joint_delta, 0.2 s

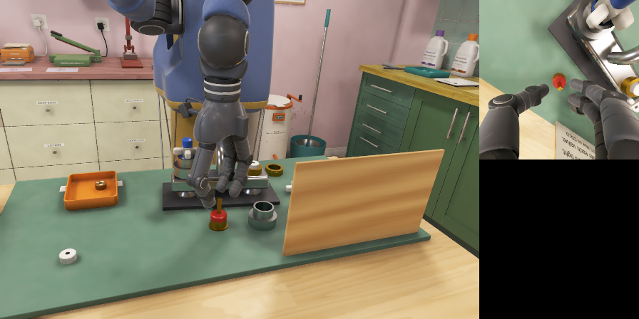R joints 117 27 -122 96 -68 23 24, 816 -146 90, -2 2 -100, -67 74 3, 36, tips 0 -30 176, 15 28 178, -15 28 178. Torso joints 620. Base. Camera 1365 -271 410, -88 26 -41, 25 97 6

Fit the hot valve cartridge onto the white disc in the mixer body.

R481500496501513482504501t500500500i500500500m500500500 B500500500
